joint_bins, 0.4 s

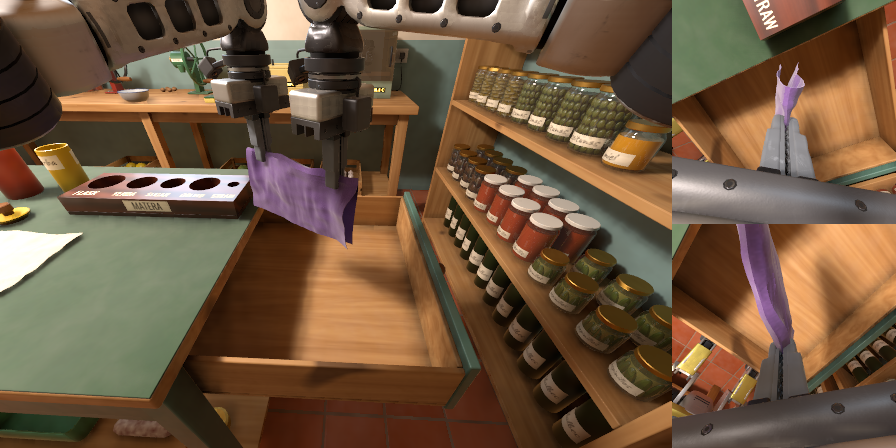R joints 120 2 -100 63 120 -96 6, 470 23 953, 0 0 -100, 81 -59 0, 2. L joints 116 15 -106 46 114 -101 -97, 570 160 953, 0 0 -100, 80 -59 0, 2. Torso joints 225. Base. Head 3 36. Camera 128 4 1114, 81 4 -58, 5 -100 0

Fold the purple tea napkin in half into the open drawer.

128 128 128 128 128 128 128 0 128 128 128 128 128 128 128 3 128 128 128 128 128 128
